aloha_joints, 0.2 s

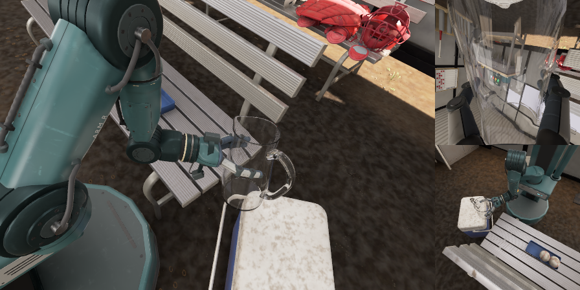R joints 49 -66 43 146 -127 81 82, 505 -182 566, 78 -58 -25, 52 81 -26, 96, tips 0 -53 123, 10 59 124, -10 57 124. Torso joints 285. Camera 247 -320 982, 43 40 -81, 76 -64 8
[0.847, -1.148, 0.752, 2.543, -2.222, 1.414, 1.423, 0.91, 0.000, -0.053, 0.123, 0.010, 0.059, 0.124, -0.010, 0.057, 0.124, 0.285]

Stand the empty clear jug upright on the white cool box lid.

[1.136, -1.279, 0.763, 2.391, -2.291, 1.329, 1.392, 0.77, 0.000, -0.022, 0.123, 0.010, 0.027, 0.128, -0.010, 0.029, 0.127, 0.286]
